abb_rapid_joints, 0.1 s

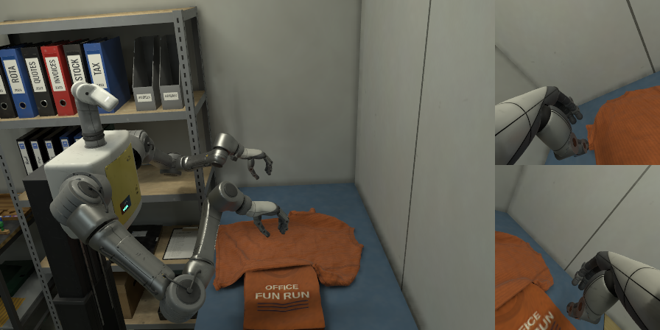R joints 46 25 -56 121 10 -88 61, 604 22 323, 24 8 -97, 92 30 26, 32, tips 15 27 134, 25 75 135, 6 75 135, -11 75 131. L joints 0 55 -3 132 17 -82 55, 539 478 323, 24 10 -97, -89 -38 -26, 38, tips 14 -24 134, 25 -77 135, 6 -78 135, -11 -78 131. Torso joints 863. Base. Camera 681 -1154 1077, -12 91 -40, 99 10 -7
T_ROB_R: MoveAbsJ [46.2,25.0,-56.4,120.6,9.9,-88.1,60.8], vmax, fine, tool0;
T_ROB_R: g_MoveTo 32.0;
T_ROB_R: Set_thumb [14.6,26.7,134.1];
T_ROB_R: Set_index [24.9,74.7,135.4];
T_ROB_R: Set_middle [6.3,75.0,135.0];
T_ROB_R: Set_ring [-11.3,75.4,130.9];
T_ROB_L: MoveAbsJ [-0.1,54.5,-2.6,132.0,16.8,-81.6,55.1], vmax, fine, tool0;
T_ROB_L: g_MoveTo 37.6;
T_ROB_L: Set_thumb [14.1,-23.8,134.3];
T_ROB_L: Set_index [24.5,-77.4,135.5];
T_ROB_L: Set_middle [6.2,-77.8,135.5];
T_ROB_L: Set_ring [-11.2,-78.2,131.4];
Set_torso [862.7];
Set_base [0.0,0.0,0.0];

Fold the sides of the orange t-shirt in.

T_ROB_R: g_MoveTo 31.8;
T_ROB_R: Set_thumb [14.3,26.2,134.1];
T_ROB_R: Set_index [24.7,75.3,135.5];
T_ROB_R: Set_middle [6.3,74.9,134.9];
T_ROB_L: g_MoveTo 37.5;
T_ROB_L: Set_thumb [14.2,-23.6,134.3];
T_ROB_L: Set_index [24.5,-77.2,135.5];
T_ROB_L: Set_middle [6.0,-78.4,134.7];
T_ROB_L: Set_ring [-11.1,-78.1,131.6];
Set_base [9.1,2.1,0.0];
